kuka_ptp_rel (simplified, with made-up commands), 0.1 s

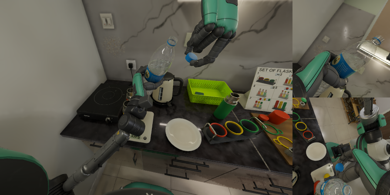R joints 126 27 -89 85 134 -115 -146, 388 -65 458, 27 33 -91, -79 -46 -40, 23, tips 15 27 124, 24 65 125, 6 65 125, -10 43 56, -22 42 51. L joints 6 18 -38 136 -56 -47 121, 457 35 359, 80 -60 -2, -53 -70 -47, 56, tips 15 -14 124, 20 -91 128, 3 -78 126, -12 -83 122, -28 -86 109. Torso joints 348. Base. Head 10 40. Camera 100 14 552, 73 13 -67, 17 -99 -1

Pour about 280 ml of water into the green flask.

R: PTP_REL {A1 0.02, A2 0.10, A3 0.04, A4 0.10, A5 0.02, A6 -0.02, A7 0.03}
R: GRIP(7.7)
R: SET_thumb({thumb_x 1.0, thumb_y 1.3, thumb_z -0.5})
L: PTP_REL {A1 0.22, A2 0.05, A3 -0.36, A4 1.39, A5 -1.25, A6 -2.60, A7 -3.00}
L: GRIP(40.3)
